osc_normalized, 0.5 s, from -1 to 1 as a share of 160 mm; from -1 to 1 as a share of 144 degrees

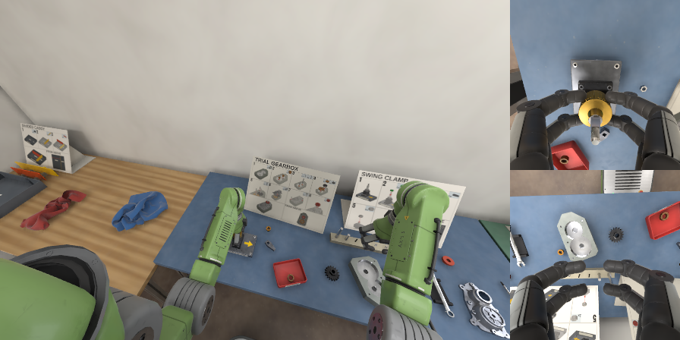R 485 -306 230, 0 0 -100, 0 100 0, 22, tips 18 -19 131, 18 19 130, -18 19 130, -18 -19 131. L 484 196 79, 0 0 -100, 100 1 0, 23, tips 18 21 130, 18 -19 131, -18 -20 131, -18 20 131. Base. Camera 113 21 835, 72 18 -67, 24 -97 0

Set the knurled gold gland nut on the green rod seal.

[0.000, 0.000, 0.000, 0.000, 0.000, 0.000, 0.65, 0.000, 0.000, 0.000, 0.000, 0.000, 0.000, 0.000, 0.000, 0.000, 0.000, 0.000, 0.000, -0.003, 0.000, -0.001, 0.001, -0.003, -0.421, 0.87, 0.000, 0.000, 0.000, 0.000, 0.000, 0.000, 0.000, 0.000, 0.000, 0.000, 0.000, 0.000, 0.000, 0.000, 0.000]
